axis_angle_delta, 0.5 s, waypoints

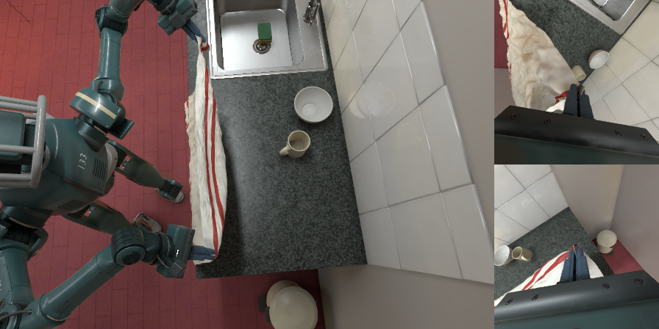R 566 39 363, 65 28 -71, 30 -95 -10, 2. L 205 547 364, 63 5 -78, 53 70 47, 2. Camera 641 109 1153, -14 22 -97, 86 52 -1

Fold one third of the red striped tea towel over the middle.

right position: 9.1 6.5 -5.3; rotation: 0.47 -0.88 -0.02 5.7; gripper: 0.0
left position: 9.3 6.3 -5.2; rotation: 0.76 0.58 0.28 18.4; gripper: 0.0
